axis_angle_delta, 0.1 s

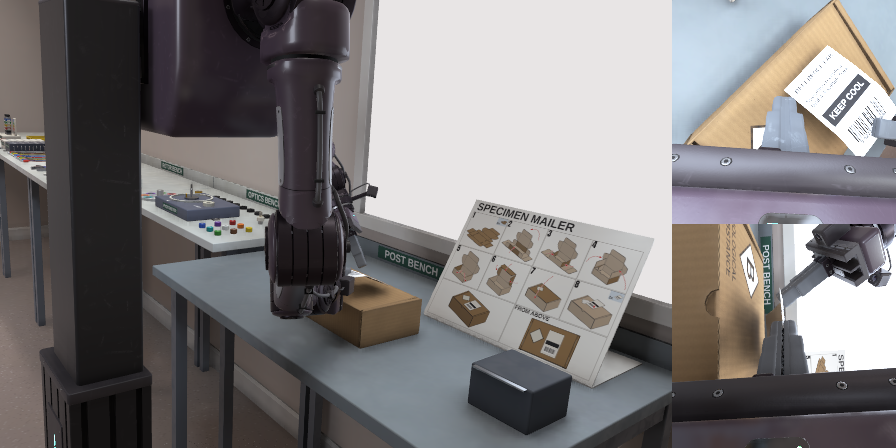R 430 106 126, 83 55 -7, 5 4 100, 0. L 527 169 122, 7 -57 -82, -74 -58 35, 0. Base. Camera -346 -845 505, 60 77 -22, 79 -61 6

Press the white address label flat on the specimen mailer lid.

right position: 0.0 -0.1 -0.1; rotation: -0.22 0.92 0.33 0.2; gripper: 0.0
left position: 0.0 -0.1 0.0; rotation: 0.99 0.04 -0.16 0.1
base: 0.0 0.0 0.0
